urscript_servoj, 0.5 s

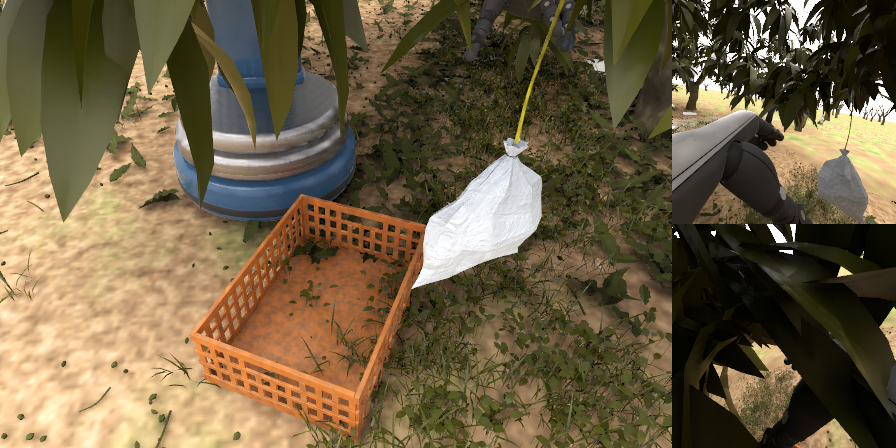R joints 24 46 -40 109 31 -27 90, 769 -128 711, 28 84 -46, 96 -29 6, 136, tips 21 -15 175, 30 148 177, 6 149 178, -18 150 173, -40 147 146. L joints -25 16 28 119 37 -23 37, 587 526 648, 77 -31 -55, -57 -71 -40, 136, tips 21 15 175, 30 -148 177, 6 -149 178, -18 -150 173, -40 -147 146. Torso joints 182. Camera 1438 125 956, -76 6 -64, 9 100 -1
servoj([0.4207, 0.7954, -0.6962, 1.8986, 0.5399, -0.4758, 1.5704]) # right
rq_move(0) # right
set_thumb([0.021, -0.015, 0.175]) # right
set_index([0.030, 0.148, 0.177]) # right
set_middle([0.006, 0.149, 0.178]) # right
set_ring([-0.018, 0.150, 0.173]) # right
set_little([-0.040, 0.147, 0.146]) # right
servoj([-0.4440, 0.2840, 0.4877, 2.0814, 0.6492, -0.4002, 0.6403]) # left
rq_move(0) # left
set_thumb([0.021, 0.015, 0.175]) # left
set_index([0.030, -0.148, 0.177]) # left
set_middle([0.006, -0.149, 0.178]) # left
set_ring([-0.018, -0.150, 0.173]) # left
set_little([-0.040, -0.147, 0.146]) # left
set_torso([0.182])

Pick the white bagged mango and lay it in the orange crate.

servoj([0.4197, 0.7945, -0.6978, 1.8966, 0.5370, -0.4728, 1.5726]) # right
servoj([-0.4439, 0.2842, 0.4854, 2.0808, 0.6449, -0.3982, 0.6446]) # left
set_torso([0.130])
